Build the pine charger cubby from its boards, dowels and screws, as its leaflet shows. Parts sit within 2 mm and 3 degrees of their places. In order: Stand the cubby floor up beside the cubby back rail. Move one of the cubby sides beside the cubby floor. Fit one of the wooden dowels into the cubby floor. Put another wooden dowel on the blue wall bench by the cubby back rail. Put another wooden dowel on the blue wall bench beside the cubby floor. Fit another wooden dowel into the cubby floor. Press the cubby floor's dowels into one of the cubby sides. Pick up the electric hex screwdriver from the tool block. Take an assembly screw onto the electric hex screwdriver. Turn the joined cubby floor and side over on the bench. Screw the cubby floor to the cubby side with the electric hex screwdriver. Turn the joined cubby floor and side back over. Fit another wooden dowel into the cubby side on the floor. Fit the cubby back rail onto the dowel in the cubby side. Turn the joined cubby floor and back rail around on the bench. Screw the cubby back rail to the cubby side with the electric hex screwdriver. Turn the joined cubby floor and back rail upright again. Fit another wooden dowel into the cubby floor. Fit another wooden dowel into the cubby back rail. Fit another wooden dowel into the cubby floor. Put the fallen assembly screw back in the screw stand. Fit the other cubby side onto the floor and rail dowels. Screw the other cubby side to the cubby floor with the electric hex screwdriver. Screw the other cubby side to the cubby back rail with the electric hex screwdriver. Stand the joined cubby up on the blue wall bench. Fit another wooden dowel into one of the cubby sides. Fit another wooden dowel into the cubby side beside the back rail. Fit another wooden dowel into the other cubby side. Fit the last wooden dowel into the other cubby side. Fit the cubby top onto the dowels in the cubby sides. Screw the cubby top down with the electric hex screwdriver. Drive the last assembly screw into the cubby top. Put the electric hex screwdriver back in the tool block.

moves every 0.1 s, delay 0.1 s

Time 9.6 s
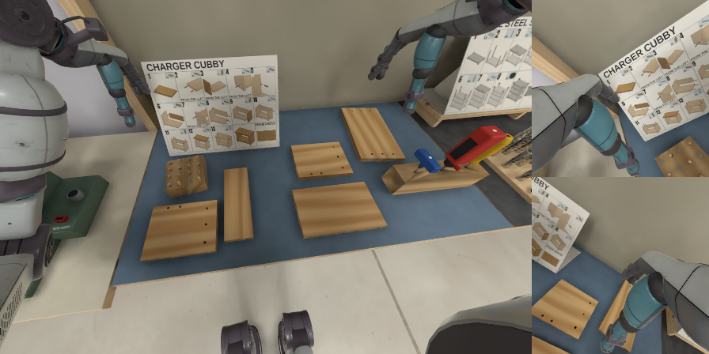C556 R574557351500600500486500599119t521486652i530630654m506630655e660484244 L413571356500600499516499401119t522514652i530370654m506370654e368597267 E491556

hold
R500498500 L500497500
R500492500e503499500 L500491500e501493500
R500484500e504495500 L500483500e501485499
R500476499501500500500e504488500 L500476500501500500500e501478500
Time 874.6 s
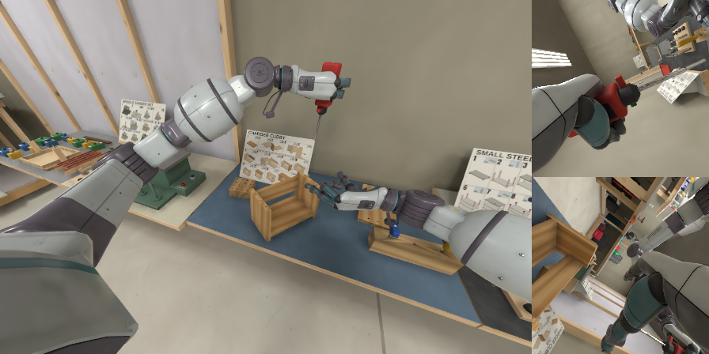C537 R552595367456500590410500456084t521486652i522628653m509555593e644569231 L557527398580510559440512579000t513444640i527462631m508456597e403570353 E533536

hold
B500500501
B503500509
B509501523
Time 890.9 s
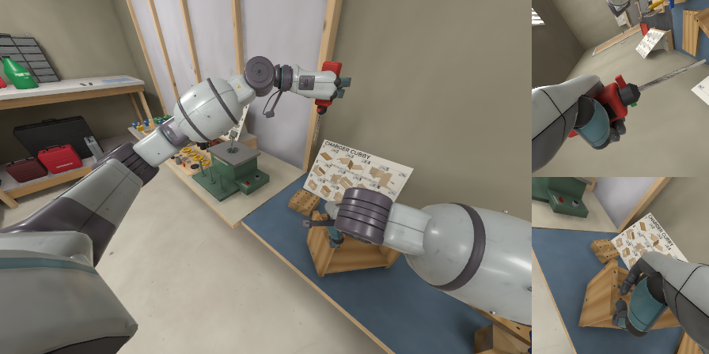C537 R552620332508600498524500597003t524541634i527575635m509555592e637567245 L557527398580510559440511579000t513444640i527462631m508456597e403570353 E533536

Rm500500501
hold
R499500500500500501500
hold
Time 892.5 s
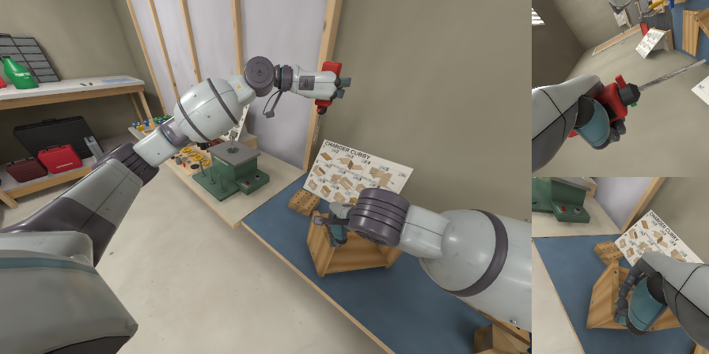C537 R552621332499600499523501597000t524546632i528566634m509554590e640570239 L557527398580510559440511579000t513444640i527462631m508456597e403570353 E533536

R500522500
R500525500
R500528500
R500528500
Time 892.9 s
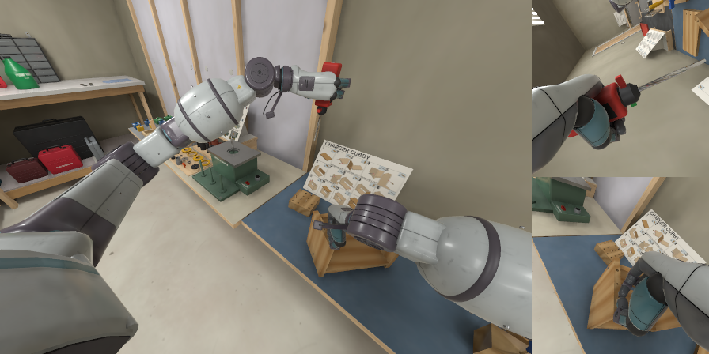C537 R552624333498600500523500597000t524546631i528567633m509554589e640572239 L557527398580510559440511579000t513444640i527462631m508456597e404570354 E533536

hold
hold
hold
hold
hold
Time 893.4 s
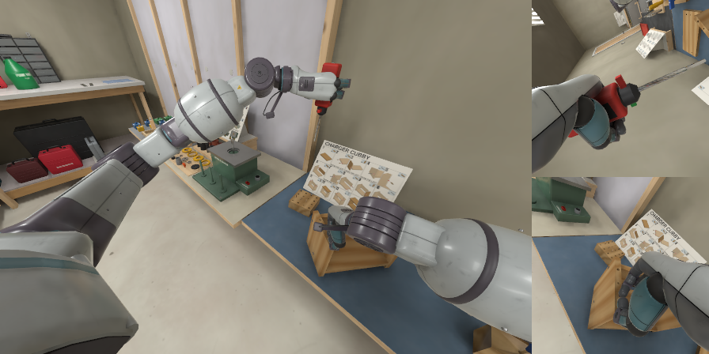C537 R552625333498600501523500597000t524546630i528568632m509554589e640573239 L557527398580510559440511579000t513444640i527462631m508456597e404570354 E533536

R500513501t500503501i500498501e498501503
R500496501t501500498i500500499e500492504
R500483501e500486505
R500471500t501499498i500501498
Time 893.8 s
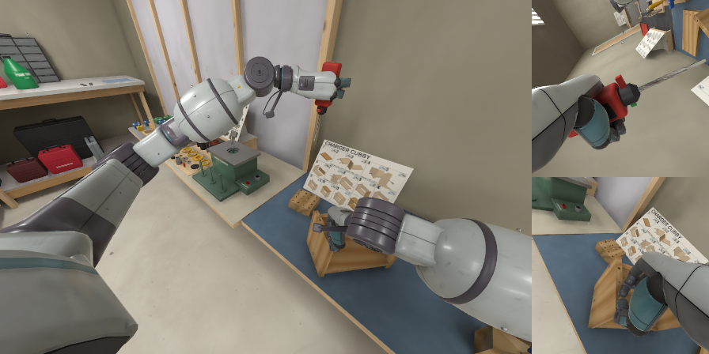C537 R552625332498600499523501597000t523545632i528567634m509554589e640572238 L557527398580510559440511579000t513444640i527462631m508456597e403570353 E533536

R499476499i499503500
R499491499t500498502i499505502m500500502
R500499500i499505503m500500503
Rt500498502i499504502
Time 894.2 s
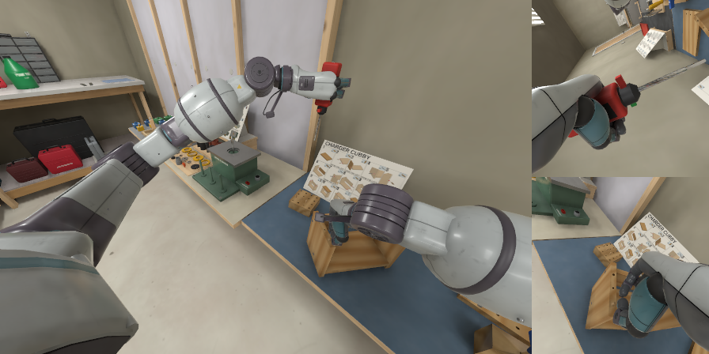C537 R552618332499600499523501597000t524544630i528570633m509554589e640568240 L557527398580510559440511579000t513444640i527462631m508456597e404570353 E533536

Rt500499502m499501502
Ri500502501
hold
R500501499
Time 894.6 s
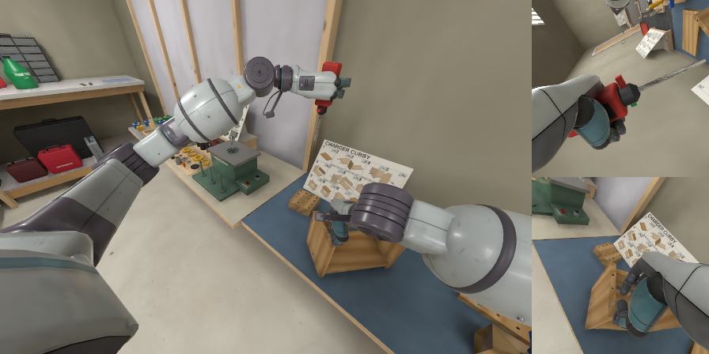C537 R552617332499600499523501597002t524542633i527574635m508554592e640568239 L557527398580510559440511579000t513444640i527462631m508456597e403570353 E533536

hold
Rt501499500
hold
hold
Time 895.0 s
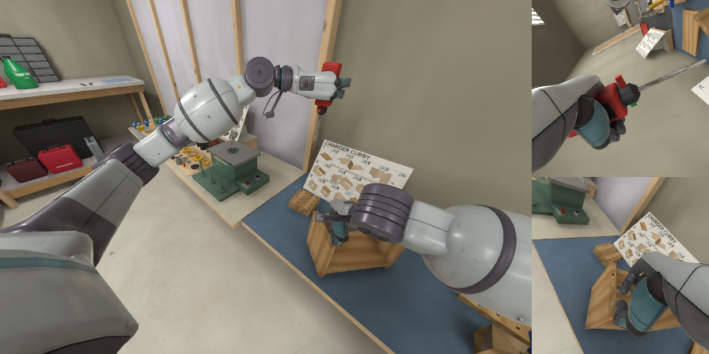C537 R552618332499600499523501597002t524542633i527575635m508555593e640568239 L557527398580510559440511579000t513444640i527462631m508456597e403570353 E533536

R500495517500498498500t500498500i500502500
R500491536500495496500i499502500
R499492551500494495500e484487533
R499499555500493495500e481490534
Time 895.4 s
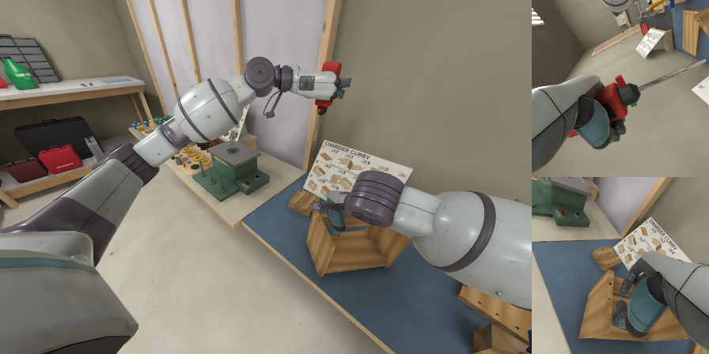C537 R553615342502600499519501598005t524540633i527576635m508555593e638567244 L557527398580510559440511579000t513444640i527462631m508456597e403570354 E533536

R499503557500493495500e479492534
R500506556501493495500e478496532
R500510555501493494500e476499531
R500517553501493494500e475503529
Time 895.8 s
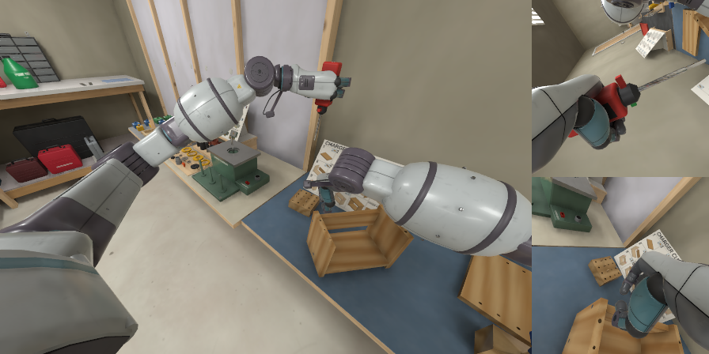C537 R553616364510600498510501600005t524540633i526577635m508555593e630562258 L557527398580510560440511579000t513444640i527462631m508456597e403569353 E533536

R499523552501493495500e475506527
R499529549502494496500e475510525
R500533546502494496500e474513523
R500535545502494496500e472515522
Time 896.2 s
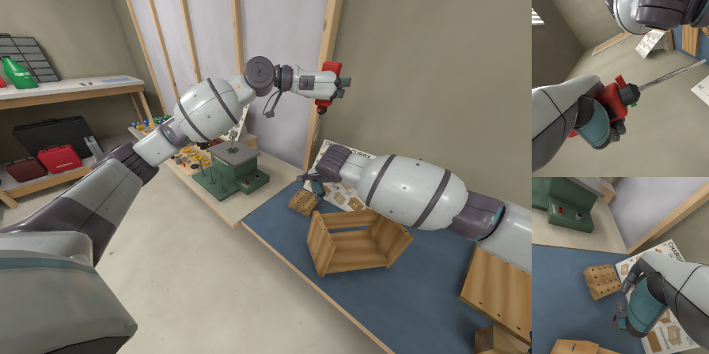C537 R554626385517599499500501600005t524540633i526577635m508555593e619564270 L557527398580510560440512579000t513444640i527462631m508456597e403569353 E533536

R500537544502494496500e469515522
R499539542502495495500
R500538541502495496500
R499537538502495496500
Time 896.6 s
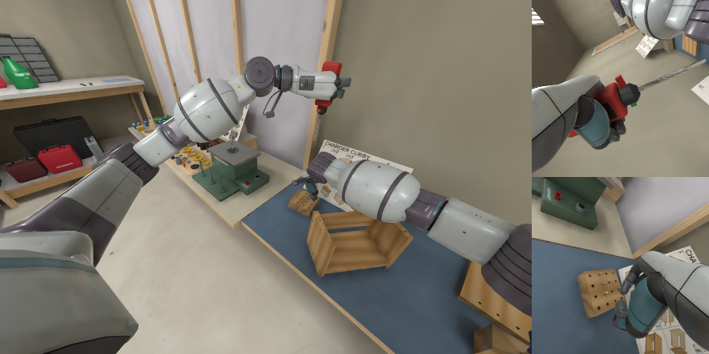C537 R554641403523597501493501600005t524540633i526577635m508555593e606570280 L557527398580510560440511579000t513444640i527462631m508456597e403570353 E533536

R500535525
R499530511e485514505
R501519502
R501506499501499500500
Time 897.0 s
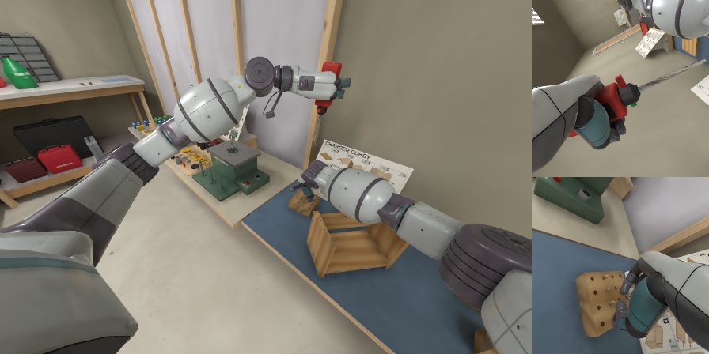C537 R554655412526597502489501599005t524540633i526577635m508555593e595576285 L557527398580510559440512579000t513444640i527462631m508456597e403570353 E533536

hold
hold
R500507500
R500512501501501500500
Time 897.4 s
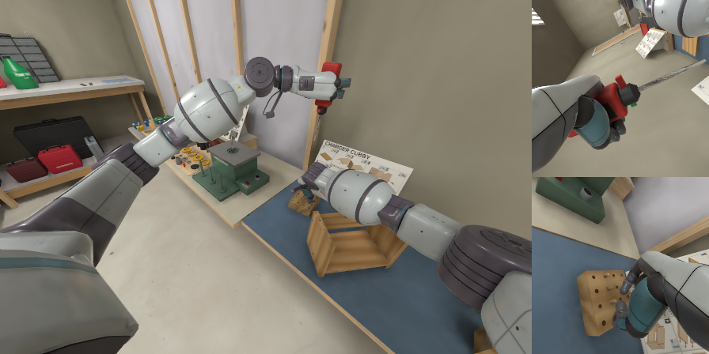C537 R555655412526597503488500599005t524540633i526577635m508555593e595577285 L557527398580510559440511579000t513444640i527462631m508456597e403570353 E533536

R500513500
R500509500
R500506500
hold
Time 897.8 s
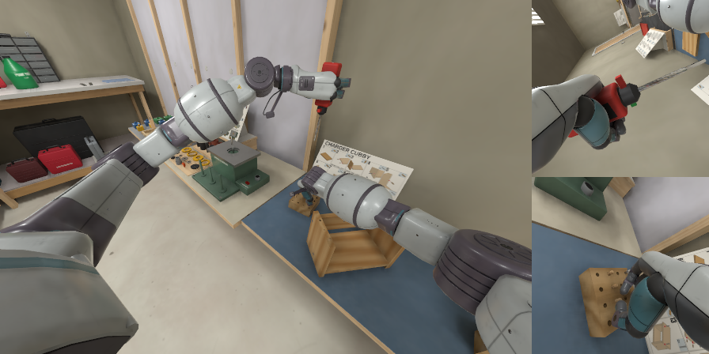C537 R555660412526597503489500599005t524540633i526577635m508555593e594579285 L557527398580510559440511579000t513444640i527462631m508456597e403570353 E533536

hold
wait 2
Rt500503500i500498500
Rt500506500i501495500
hold
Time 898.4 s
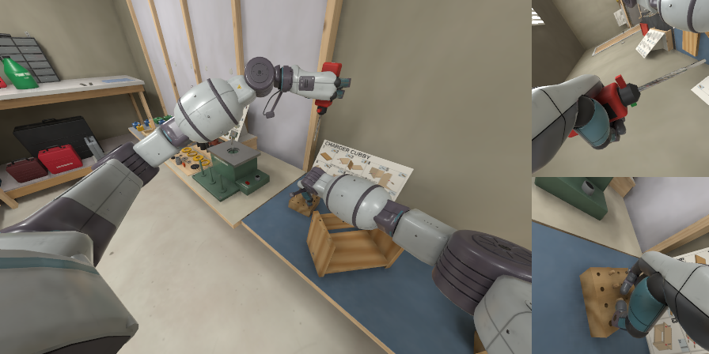C537 R555660412526597503489499599004t524541633i526576635m508555593e593580285 L557527398580510559440511579000t513444640i527462631m508456597e403570353 E533536

Ri501495500
Rt500503500i500495500
Rt500498500i500495500
Ri500495500
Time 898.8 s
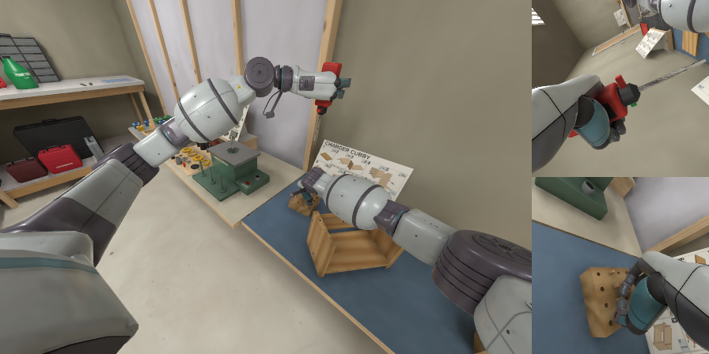C537 R555660412526597503489499599000t524546634i527570636m508555593e593580285 L557527398580510559440511579000t513444640i527462631m508456597e403570353 E533536

Rt500501499i500499499
Rt501506497i501497497m501500497
Rt501510496i501495496m501499496
hold
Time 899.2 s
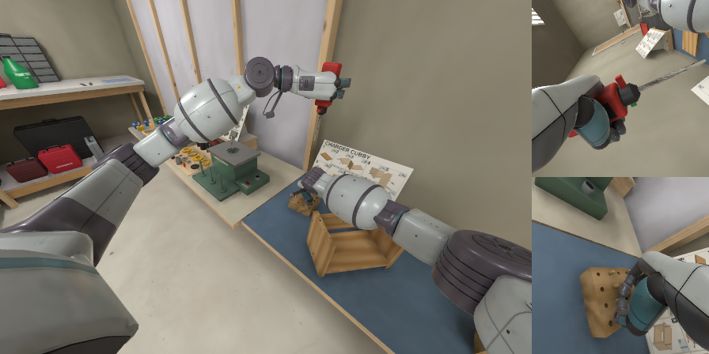C537 R555660412526597503489499599000t524545633i528568635m509555591e593580285 L557527398580510559440512579000t513444640i527462631m508456597e403570353 E533536

Ri501494497m500500496
Rm500500496
Rm500500496
R500499500t501508496m500500496
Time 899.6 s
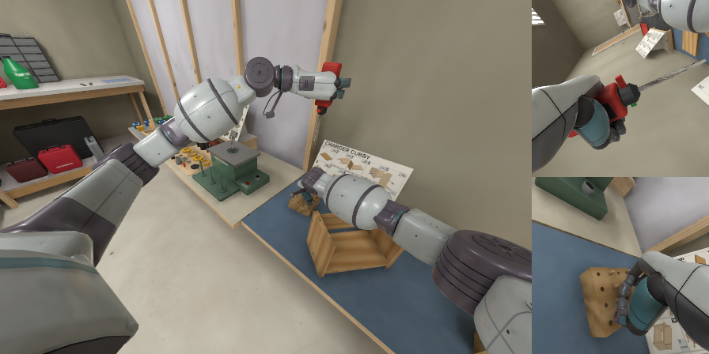C537 R555660412526597503489499599000t524546633i527568635m509554586e593580285 L557527398580510559440511579000t513444640i527462631m508456597e403570353 E533536

R500494500
R500488500m500500496
R500482499
R500478497m500501497e508486500
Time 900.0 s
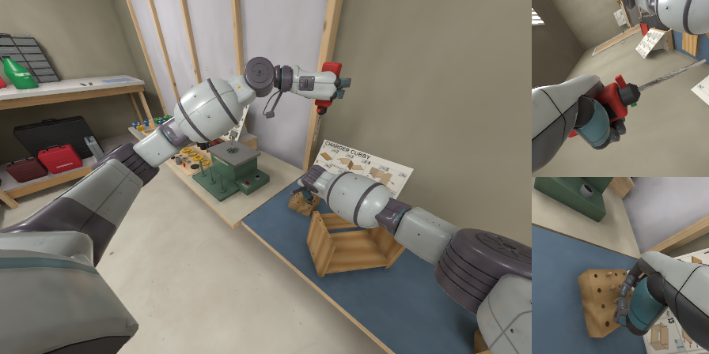C537 R555657412526597503489499599000t524546633i527568635m509554582e594579285 L557527398580510559440512579000t513444640i527462631m508456597e403570353 E533536

R497470486500501500500
R493464473499503499500
R489464462499504500500
R487464458499504500500e526483486
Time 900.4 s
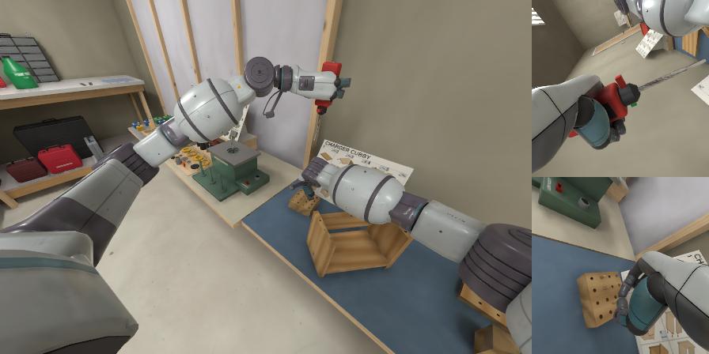C537 R552645405526596503491499600000t524546633i527568635m509555580e600573283 L557527398580510559440512579000t513444640i527462631m508456597e403570353 E533536

R487466456499504500500e524482487
R487466457499504500500e520482489
R487466457499504500500e518484489
R487466457499505500500e515484491
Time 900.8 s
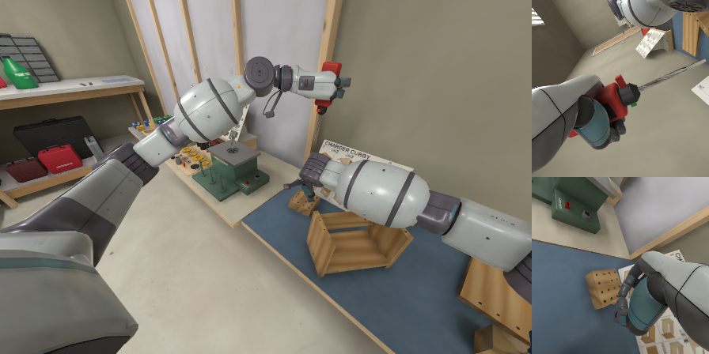C537 R547630388526597502497498600000t524546633i527568635m509555580e611566277 L557527398580510559440512579000t513444640i527462631m508456597e403570353 E533536

R487466456498505500500e513484492
R487466456498505500500e511483493
R492467456498506500500e510484493
R498471456498508500500e512485491
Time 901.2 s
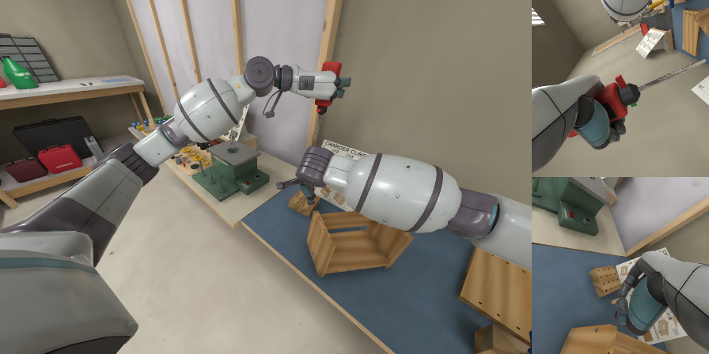C537 R542616370526597501503498600000t524546633i527568635m509555580e617560273 L557527398580510559440512579000t513444640i527462631m508456597e403570353 E533536

R515482459498512500500e516491486
R528494465499515500500e518497482
R525511477499512500500
R513520489
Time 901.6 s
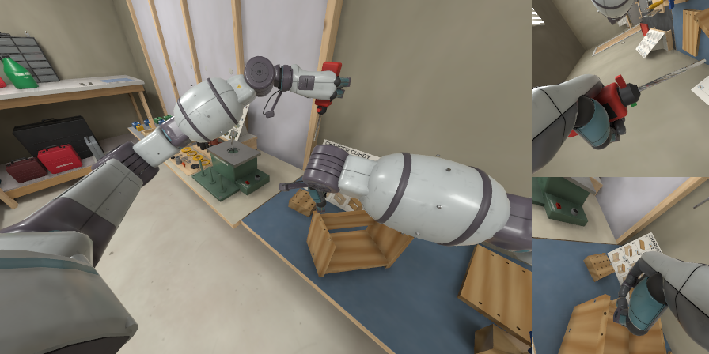C537 R548610354525597496520499598000t524546633i527568635m509555580e624556266 L556527398580510559440512579000t513444640i527462631m508456597e403570353 E533536

R503517497498502499500
hold
hold
hold
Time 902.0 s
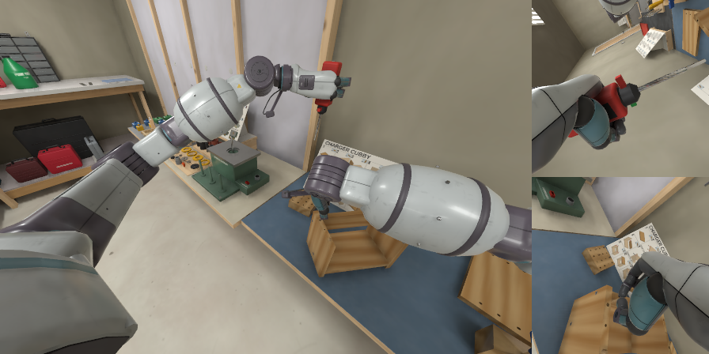C537 R550615352525597494523500597000t524546633i527568635m509555580e625559264 L557527398580510559440512579000t513444640i527462631m508456597e403569353 E533536

R499504497499500502500
R498507496499500503500
R499509497
R501506500500500501500
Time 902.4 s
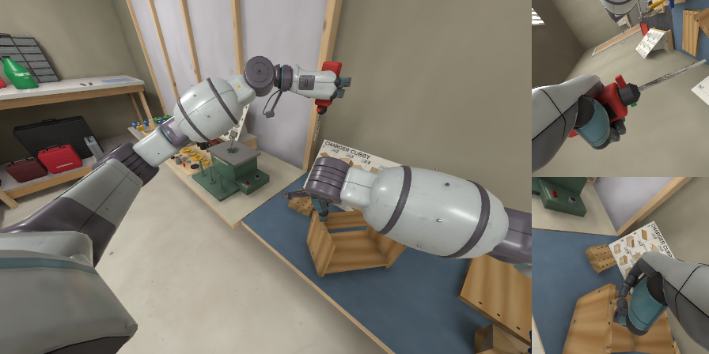C537 R549617352523597493523502597000t524546633i527568635m509555580e625561264 L557527398580510559440511579000t513444640i527462631m508456597e403569353 E533536

R501504501
hold
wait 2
R501500500
R501501500
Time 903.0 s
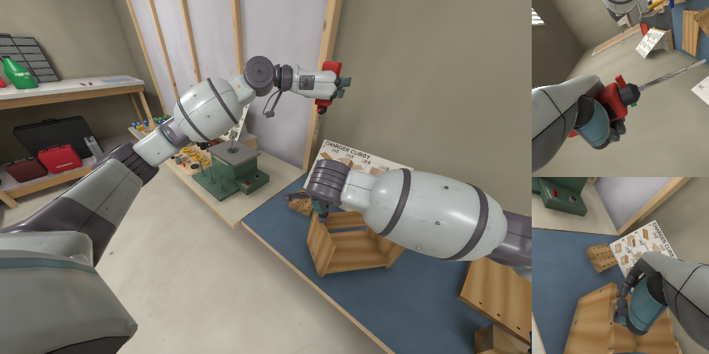C537 R549618352522597493523502597000t524546633i527568635m509555580e625562263 L557527398580510559440511579000t513444640i527462631m508456597e403569353 E533536

R502502501
hold
R501501500
R501501500
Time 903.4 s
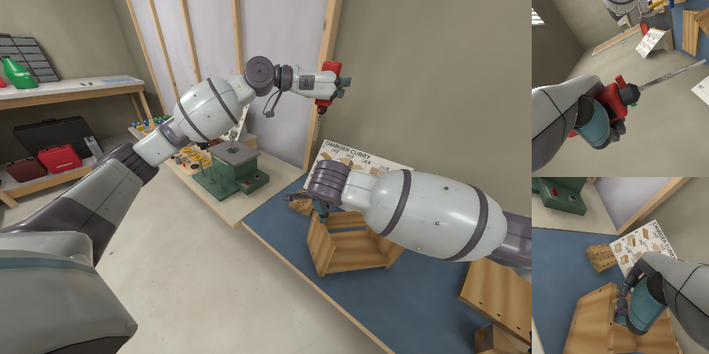C537 R550619352522597493523502597000t524546633i527568635m509555580e625563263 L557527398580510559440512579000t513444640i527462631m508456597e403569353 E533536

R501502500
hold
R500502500
R500502500
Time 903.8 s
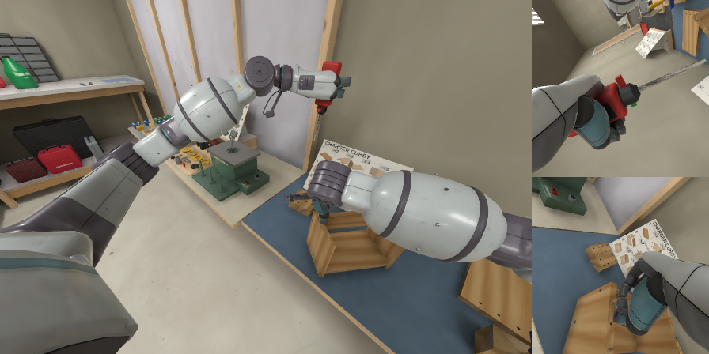C537 R550620352522597493523502597000t524546633i527568635m509555580e625563263 L557527398580510559440511579000t513444640i527462631m508456597e403569353 E533536

R500503500
R500503500
hold
hold
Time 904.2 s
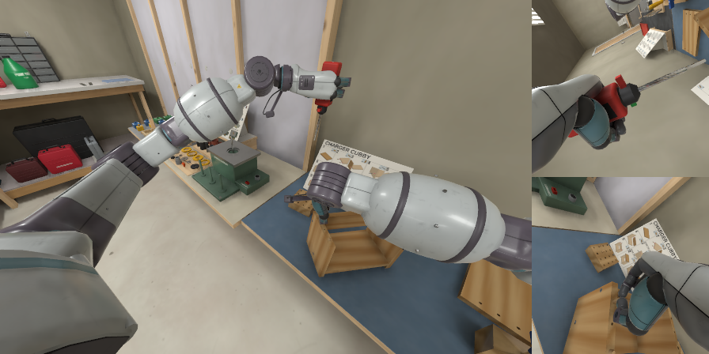C537 R550621352522597493523502597000t524546633i527568635m509555580e625564263 L557527398580510559440511579000t513444640i527462631m508456597e403569353 E533536

hold
hold
R500501500
R500503500
hold
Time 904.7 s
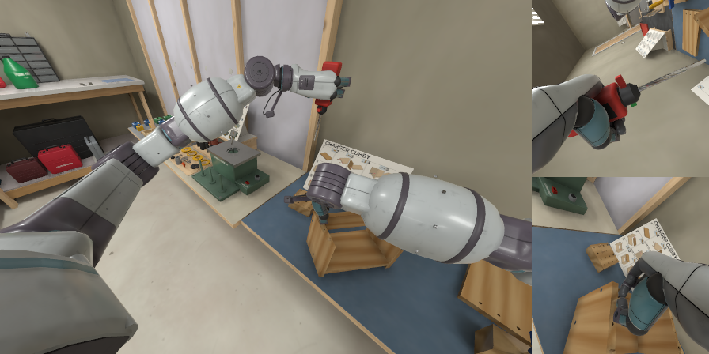C537 R550621352522597493523502597000t524546633i527568635m509555580e625564263 L557527398580510559440511579000t513444640i527462631m508456597e403569353 E533536

hold
hold
hold
hold
